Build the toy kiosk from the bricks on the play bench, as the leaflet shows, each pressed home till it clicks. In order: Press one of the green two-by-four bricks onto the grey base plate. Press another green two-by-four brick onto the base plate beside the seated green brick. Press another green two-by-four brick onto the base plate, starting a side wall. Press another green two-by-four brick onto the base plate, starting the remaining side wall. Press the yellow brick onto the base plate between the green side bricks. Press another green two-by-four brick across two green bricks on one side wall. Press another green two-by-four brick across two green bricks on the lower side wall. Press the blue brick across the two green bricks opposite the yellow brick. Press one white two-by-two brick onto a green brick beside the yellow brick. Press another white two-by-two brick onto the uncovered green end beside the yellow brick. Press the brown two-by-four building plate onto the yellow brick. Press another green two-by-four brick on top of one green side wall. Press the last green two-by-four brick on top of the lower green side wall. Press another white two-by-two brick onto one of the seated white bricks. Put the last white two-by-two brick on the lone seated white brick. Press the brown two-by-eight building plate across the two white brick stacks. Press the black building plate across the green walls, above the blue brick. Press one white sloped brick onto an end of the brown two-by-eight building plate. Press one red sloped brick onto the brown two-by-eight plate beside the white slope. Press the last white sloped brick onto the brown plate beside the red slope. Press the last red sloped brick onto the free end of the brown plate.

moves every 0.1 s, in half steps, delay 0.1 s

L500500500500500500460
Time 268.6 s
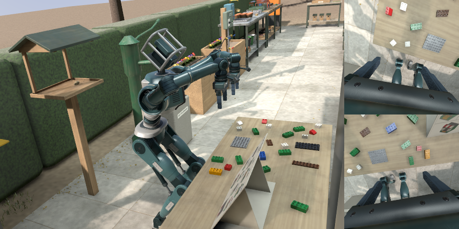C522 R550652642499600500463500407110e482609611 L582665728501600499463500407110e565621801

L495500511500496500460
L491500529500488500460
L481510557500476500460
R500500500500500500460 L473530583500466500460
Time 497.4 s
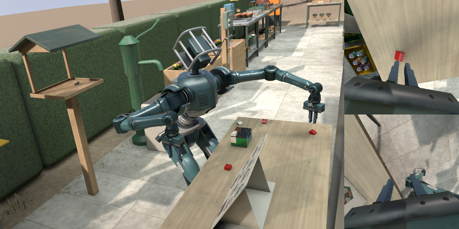C522 R480699593500600500420500560045e415660626 L691712684500600500438500579016e642643740

hold
hold
hold
L500502497
L500510497
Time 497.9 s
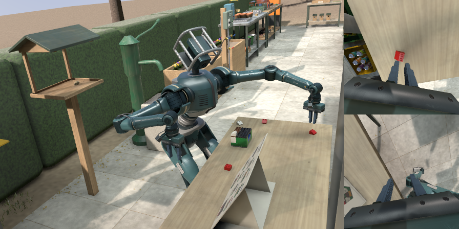C522 R480699593500600500420500560045e415660626 L691712684500600500438500579016e642643740

L502516499
L500512500
L500504500
hold
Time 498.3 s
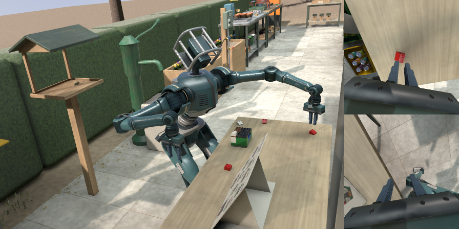C522 R480699593500600500420500560045e415660626 L691714684500600500438500579016e642644739

hold
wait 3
L498522501
L497544500
L500546500
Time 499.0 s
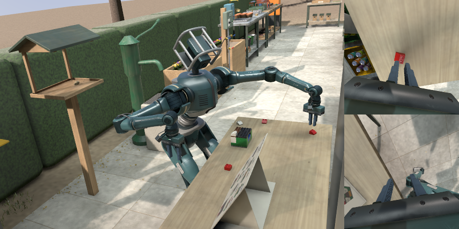C522 R480699593500600500420500560045e415660626 L691717684500600500438500579016e642645739

L502534499
L500524500
L499516498
L500508500
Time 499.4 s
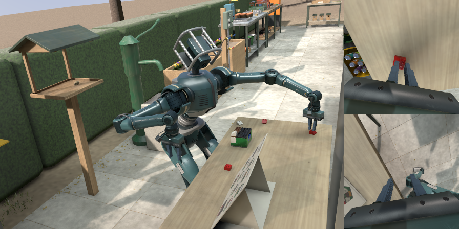C522 R480699593500600500420500560045e415660626 L691724684500600500438500579016e642649738

L500504500500500500484
hold
hold
hold
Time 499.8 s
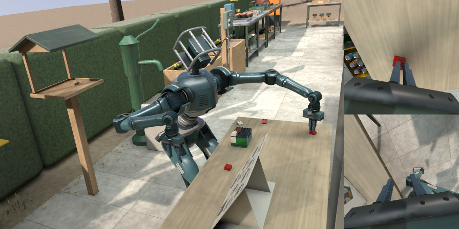C522 R480699593500600500420500560045e415660626 L691725684500600500438500579009e642649737

hold
hold
L498480501
L496452498500504500500
L480426485500520500500
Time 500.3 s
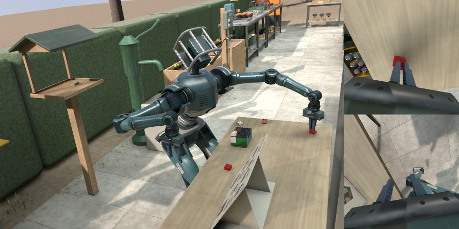C522 R480699593500600500420500560045e415660626 L691723684500600500438500579009e642649738

L456418472500540500500
L431430458500562500500
L413450449500580503500
L404470447500586503500
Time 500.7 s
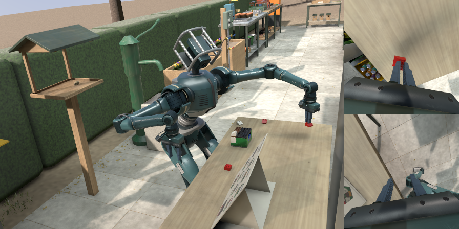C522 R480699593500600500420500560045e415660626 L679706677501600500470500596009e642641742

L403480453500588503500e498482494
L404486460498586501500
L401486464498586501500
L400488470501586502500
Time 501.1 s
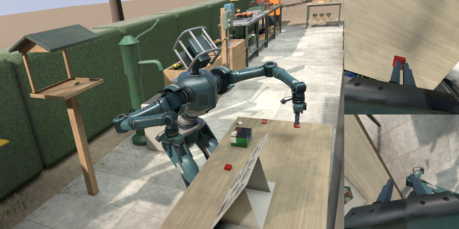C522 R480699593500600500420500560045e415660626 L658702667500600500535500594009e642637741

L398486474501588502500
L399486481500588503500
L399486485500586503500e497486482
L398486491498586501500
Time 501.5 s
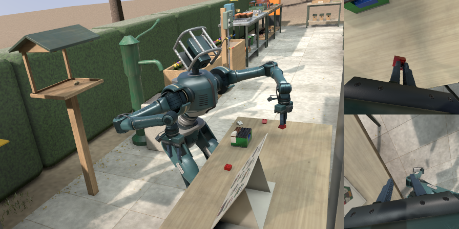C522 R480699593500600500420500560045e415660626 L636699663500600500585500552009e641636738

L397486496498586501500
L396486502501586502500
L395486508501588502500
L393490512501588502500e494488467
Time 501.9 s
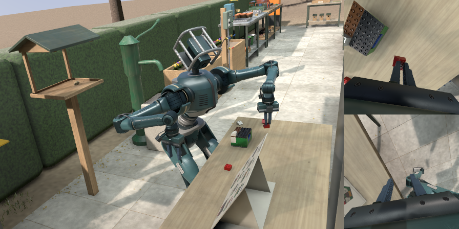C522 R480699593500600500420500560045e415660626 L613696662500600500599500489009e641634733

L395494518500584503500e492488464
L403504519500578503500
L415512521498570501500
L434514517500554500500
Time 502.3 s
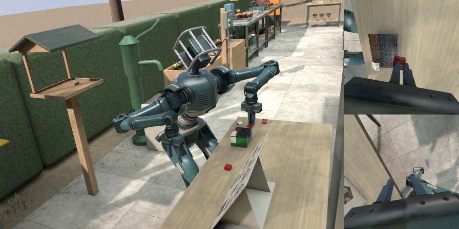C522 R480699593500600500420500560045e415660626 L591696666500600500574500433009e639632725

L455510512501536502500
L477506506501518502500
hold
L500500500
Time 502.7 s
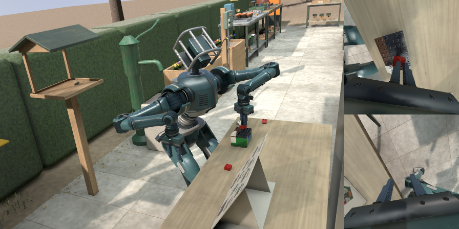C522 R480699593500600500420500560045e415660626 L583698669500600500557500418009e638633719

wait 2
B500497506
B499491517
B499484530
B500477541
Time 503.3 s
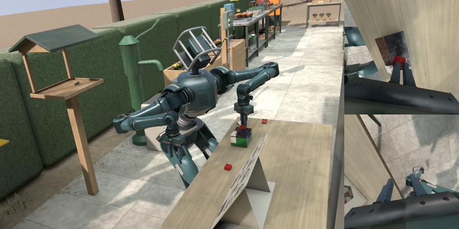C522 R482699591500600500419500559045e415660623 L583698669500600500559500419009e637633721

B500472551
B500469558
B500467562
B500466564
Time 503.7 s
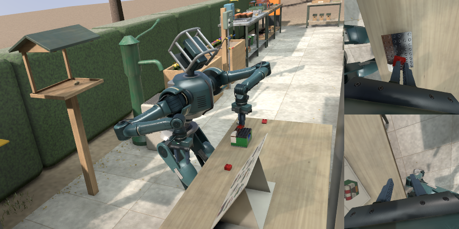C522 R491699579500600500411500546045e421660601 L580697671500600500570500429009e626633731

B500466564
B501468561
B501470555
B500475547
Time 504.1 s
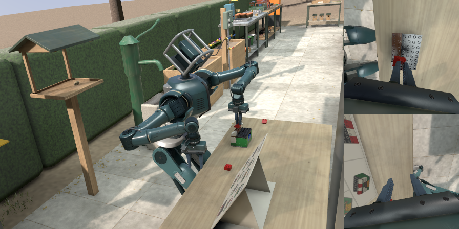C522 R507699567500600500404500528045e434660574 L576697674500600500582500443009e610633741

B499480537
B499486526
B500493514
hold
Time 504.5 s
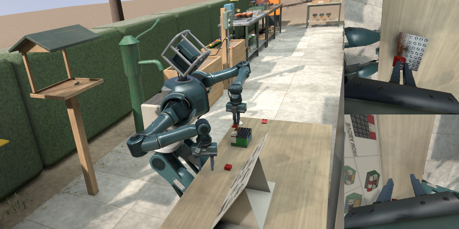C522 R517699560500600500401500517045e443660559 L573697675500600500589500454009e599633745

hold
hold
hold
hold
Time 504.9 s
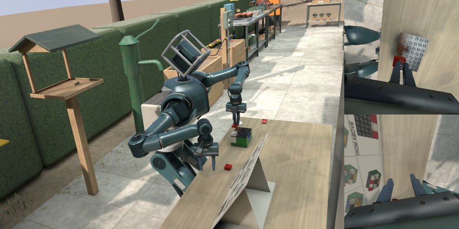C522 R518699560500600500401500516045e444660558 L573697675500600500589500454009e598633745

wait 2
L501502502500498500500
L501510502
L501518502
hold
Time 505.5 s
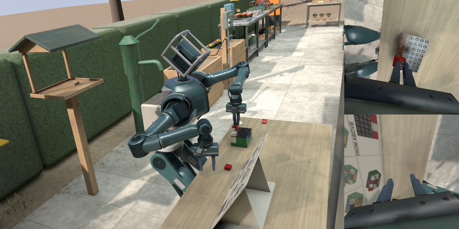C522 R518699560500600500401500516045e444660558 L573699675500600500589500455009e598633745

L500504500
hold
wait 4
L500518500
L502534499
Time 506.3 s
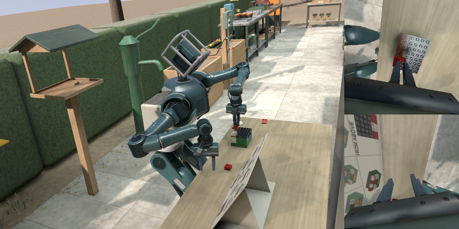C522 R518699560500600500401500516045e444660558 L574700675500600500589500455009e598634745

L502528499497500500500
L500514500
L500506500
hold
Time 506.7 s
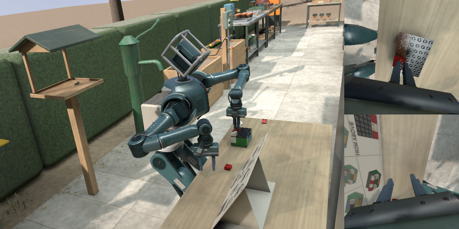C522 R518699560500600500401500516045e444660558 L574705675500600499589500455009e599638745

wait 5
L499500498
L498502497
L499504498
L500508500
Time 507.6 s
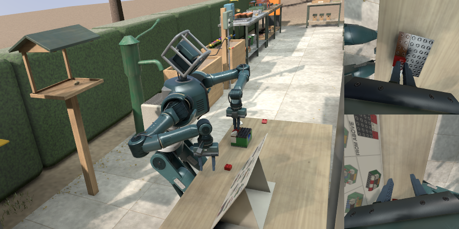C522 R518699560500600500401500516045e444660558 L574706675500600499589499455009e599638745

L500514500
L500518500
L500524500
L501524502
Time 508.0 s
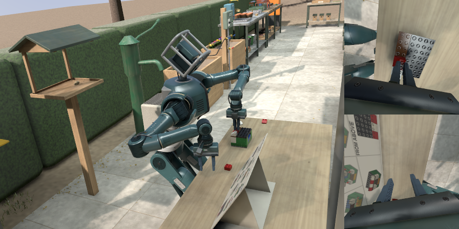C522 R518699560500600500401500516045e444660558 L574707674500600499589499455009e599639745

L501526502
hold
hold
L501512502
L501502502501500502510
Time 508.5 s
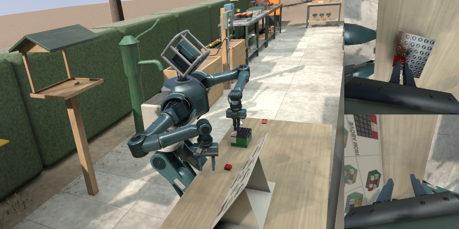C522 R518700560500600500401500516045e444660558 L574707674500600498589499455009e599639745

L501500502501500502507
hold
hold
L500494500
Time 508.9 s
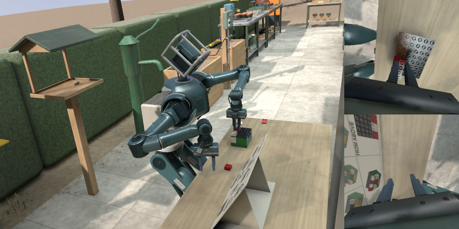C522 R518699560500600500401500516045e444660558 L574707675500600499589500455016e599639745

L500474503500496500500
L501450509500490500500
L508430529500466500500e484460543
L512426552500442500500e471454567
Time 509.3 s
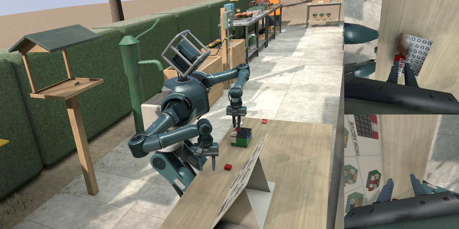C522 R518699560500600500401500516045e444660558 L574702675500600499591500458016e598636746

L515448570502424499500
L518478578502414499500
L518500581500410500500
L518510581501410502500
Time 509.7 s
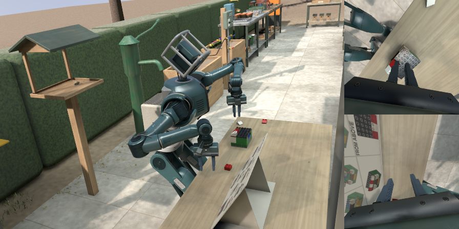C522 R518699560500600500401500516045e444660558 L577691689501600499599500510016e591630764

L518514581503412500500
L518516581503412500500e439520577
L519514582502410499500e431524576
L518514581502410499500e427528571
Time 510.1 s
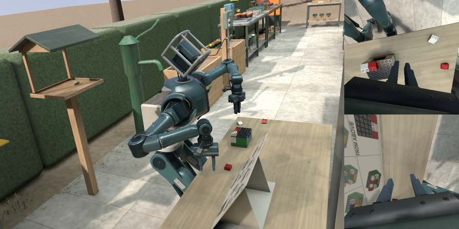C522 R518699560500600500401500516045e444660558 L581693707500600500572500570016e579635782

L518514581502410499500
L518516581503412500500
L518524581501412502500
L518534578500412500500
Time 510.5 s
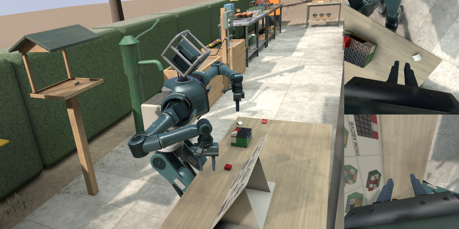C522 R518699560500600500401500516045e444660558 L585696725500600500512500599016e563642796

L515554570502422499500
L513570560503436500500
L508566539503458500500
L505548521502476499500
